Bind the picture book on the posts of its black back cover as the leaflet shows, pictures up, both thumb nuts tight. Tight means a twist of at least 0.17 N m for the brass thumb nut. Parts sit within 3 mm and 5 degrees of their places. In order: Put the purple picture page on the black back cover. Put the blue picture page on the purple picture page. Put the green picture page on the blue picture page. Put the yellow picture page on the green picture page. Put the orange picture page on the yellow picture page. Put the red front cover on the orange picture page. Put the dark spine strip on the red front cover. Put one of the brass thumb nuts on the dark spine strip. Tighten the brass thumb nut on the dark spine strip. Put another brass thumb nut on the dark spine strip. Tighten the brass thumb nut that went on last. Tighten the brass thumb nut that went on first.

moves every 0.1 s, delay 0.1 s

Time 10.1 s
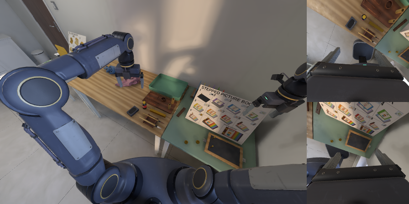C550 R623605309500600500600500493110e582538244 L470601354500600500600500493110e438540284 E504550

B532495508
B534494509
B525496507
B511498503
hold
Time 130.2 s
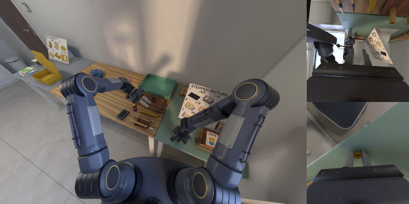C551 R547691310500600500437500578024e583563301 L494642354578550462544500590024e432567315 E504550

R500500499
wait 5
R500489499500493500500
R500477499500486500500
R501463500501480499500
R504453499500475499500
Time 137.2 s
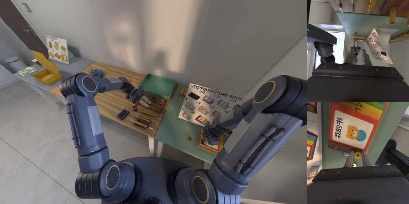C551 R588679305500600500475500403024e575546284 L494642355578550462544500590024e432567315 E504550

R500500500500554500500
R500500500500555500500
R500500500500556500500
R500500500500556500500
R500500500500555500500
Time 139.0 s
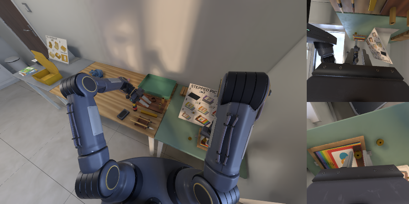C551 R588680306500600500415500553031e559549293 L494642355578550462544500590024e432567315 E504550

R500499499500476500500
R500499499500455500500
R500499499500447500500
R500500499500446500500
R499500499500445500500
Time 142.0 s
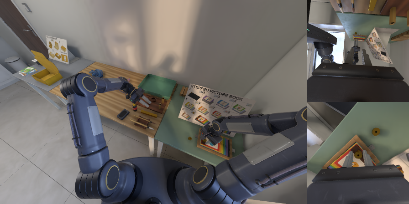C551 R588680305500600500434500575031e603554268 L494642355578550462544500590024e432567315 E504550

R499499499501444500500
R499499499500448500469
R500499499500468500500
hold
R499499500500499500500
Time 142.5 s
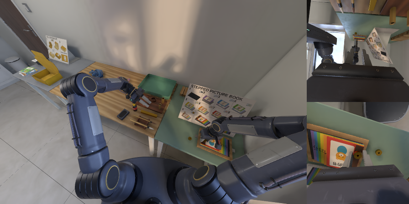C551 R588680305500600500400500503025e606556266 L494642355578550462544500590024e432567315 E504550

hold
hold
R500499500501524500500e499500500
R500499500501547500500
R500499500500554500500
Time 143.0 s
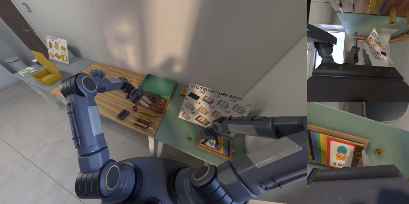C551 R588680306500600500404500528024e605555267 L494642355578550462544500590024e432567315 E504550

R500499500500556500500
R500499499501556500500
R500499499501557500500
R500499499500555500500
R500499499500554500500
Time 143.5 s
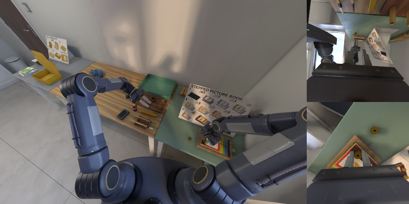C551 R588680306500600500477500597024e600552270 L494642355578550462544500590024e432567315 E504550

R500499499500556500500
R500499499500557500500
R500499499500556500500
R500499499500555500500
R499499499500556500500
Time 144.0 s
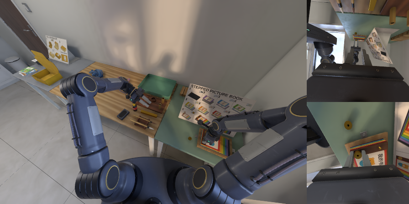C551 R588680306500600500574500568024e594550273 L494642355578550462544500590024e432567315 E504550

R499499499500556500500
R499499499500556500500
R500499499500554500500
R500499499500554500500
R499499499500555500500
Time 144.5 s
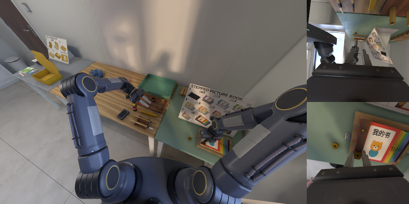C551 R588680306500600500595500468024e586548278 L494642355578550462544500590024e432567315 E504550

R499499499500556500500
R499499499500556500500
R499499499500556500500
R499499499500556500500
R499499499500555500500
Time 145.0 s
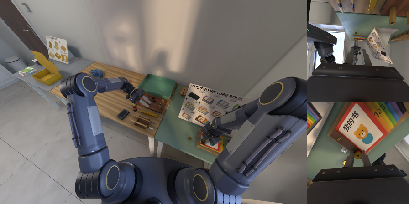C551 R588680305500600500518500402024e578547282 L494642355578550462544500590024e432567315 E504550

R499499500500556500500
R499499500500554500500
R499499500500555500500e487501507
R499499500500555500500
R499499500501556500500
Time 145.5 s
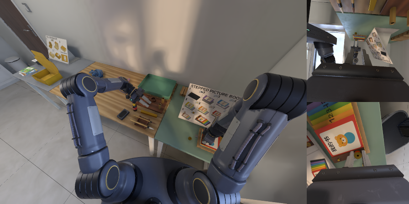C551 R588680305500600500422500437024e570547286 L494642355578550462544500590024e432567315 E504550

R499499500500555500500
R499499500500555500500
R500499500500555500500
R500499500500550500510
R500499500500531500507
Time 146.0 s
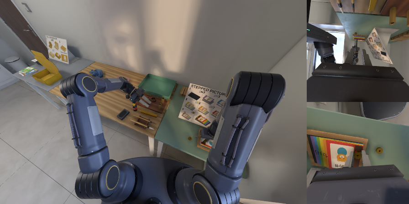C551 R588679305500600500407500536024e560549292 L494642355578550462544500590024e432567315 E504550

R500499499500511500500
hold
hold
hold
R500499499500500500500
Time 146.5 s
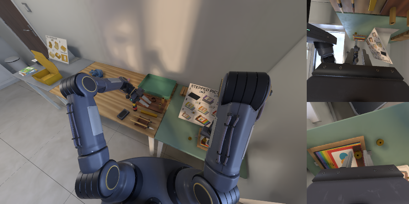C551 R588679305500600500415500553033e559549293 L494642355578550462544500590024e432567315 E504550

hold
hold
hold
R500500499500476500500
R500500499501453500500
R500499499501445500500
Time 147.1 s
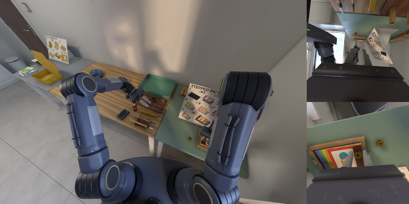C551 R588679305500600500405500530031e563548290 L494642355578550462544500590024e432567315 E504550

R500499499500445500500
R500500500500445500500
R500500500500446500500e520498491
R500499499500445500500
R500499499501445500500
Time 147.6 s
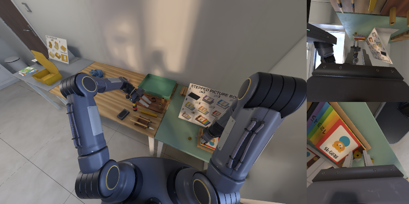C551 R588680306500600500427500431031e573547285 L494642355578550462544500590024e432567315 E504550

R500500499501445500500
R500500499500445499500
R499499499500446499500
R499499499500445500500
R500499499500444500500
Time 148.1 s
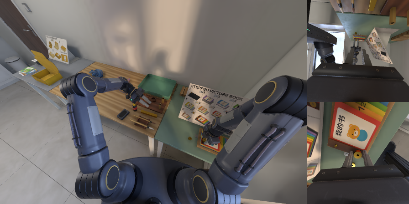C551 R588680306500600501524501403031e581547280 L494642355578550462544500590024e432567315 E504550

R500500499500445500500
R500500499500446500500
R500499499500445500500
R500499499500445499500
R500500499500445499500
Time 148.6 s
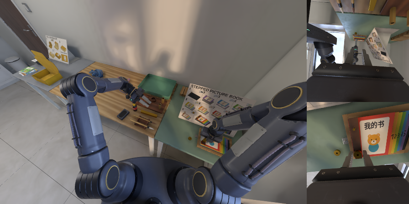C551 R588680306500600500597500475031e589548276 L494642355578550462544500590024e432567315 E504550

R499500499500445500500
R500499499500444500500
R500499499500445500500
R500500499500445500500
R500500500500445500500
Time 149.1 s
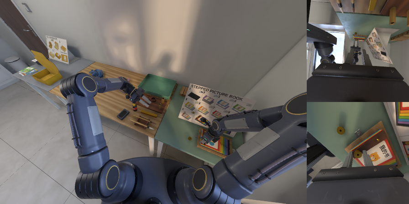C551 R588680306500600500569500572031e595550272 L494642355578550462544500590024e432567315 E504550

R499499499500444499500
R499499499501445500500
R500500499500445500500
R500500499500444500500
R499499500500445500500
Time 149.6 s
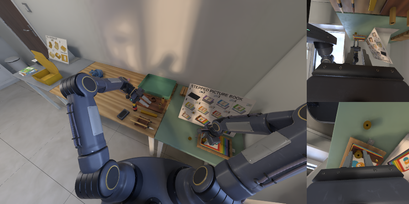C551 R588680306500600500471500596031e601553269 L494642355578550462544500590024e432567315 E504550

R500499499501445500500
R500500499501445500500
R499500499500443500500
R499500499500449499469
R500499499500468500500
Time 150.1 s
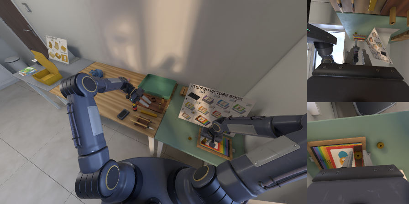C551 R588680306500600500402500522031e606556266 L494642355578550462544500590024e432567315 E504550

R500499499500489500500
hold
hold
hold
hold
hold
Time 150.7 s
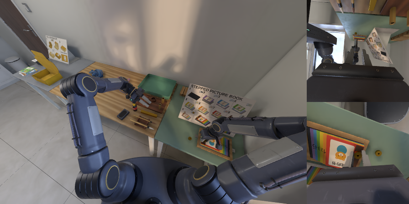C551 R588680306500600500400500503024e606556266 L494642355578550462544500590024e432567315 E504550

R500500499500524500500
R500500499500548500500e496498504
R500500499500555500500
R500500499500554500500
R500500499500556500500
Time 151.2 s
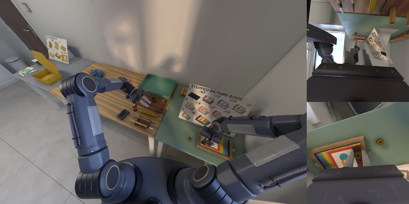C551 R588680306500600500430500572024e603554268 L494642355578550462544500590024e432567315 E504550

R500500499500557500500
R500499499500556500500
R500499499500556500500
R500499499500556500500
R500499499500556500500
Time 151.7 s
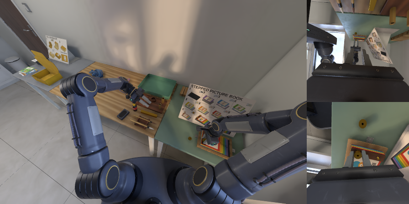C551 R588680306500600500529500596024e598551271 L494642355578550462544500590024e432567315 E504550

R500499499500556500500
R500499499500556500500
R500499499500556500500
R499499499500555500500
R499499499500556500500
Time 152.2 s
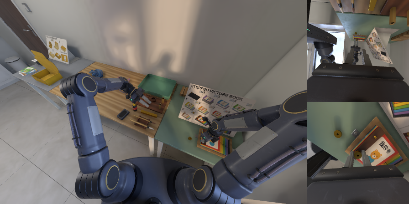C551 R588680306500600500598500521024e591549275 L494642355578550462544500590024e432567315 E504550

R499499499500556500500
R500499499500556500500
R499499499500556500500
R499499499500556500500
R499499499500555500500
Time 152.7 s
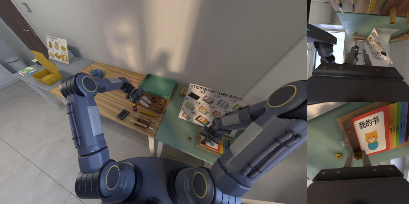C551 R588680305500600500565500424024e584547279 L494642355578550462544500590024e432567315 E504550

R500499499500555500500
R500499499500554500500
R499499500500556500500
R499499500500555500500
R499499500500555500500
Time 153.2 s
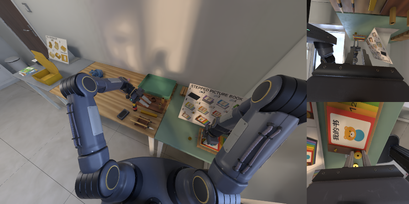C551 R588680305500600500465500406024e575547284 L494642355578550462544500590024e432567315 E504550

R499499500500554500500e487501508
R499499500500554500500
R500499500500556500500
R500499500500556500500
R499499500500555500500
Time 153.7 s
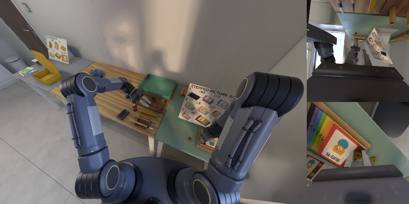C551 R588680305500600500401500485024e567548289 L494642355578550462544500590024e432567315 E504550

R499499499500555500500
R499499499500550500510
R500499499500532500507
hold
hold
